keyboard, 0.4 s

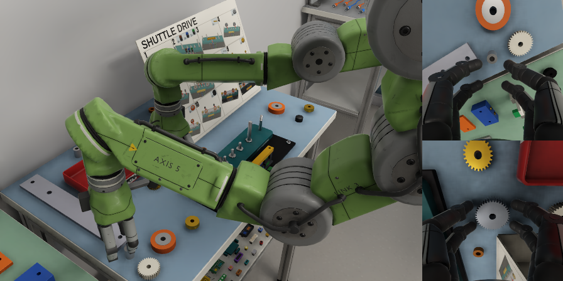R -87 635 773, 0 100 1, -82 0 57, 53, tips 18 -35 147, 18 34 146, -18 35 147, -18 -35 147. L -161 596 490, 0 100 0, 43 0 -91, 30, tips 18 23 147, 18 -23 147, -18 -23 147, -18 22 147. Base. Camera 1530, 1 59 80, 100 -2 0

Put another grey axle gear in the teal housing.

R> x6 thumb 0 4 0 index 0 -4 0 middle 0 -4 0 ring 0 4 0
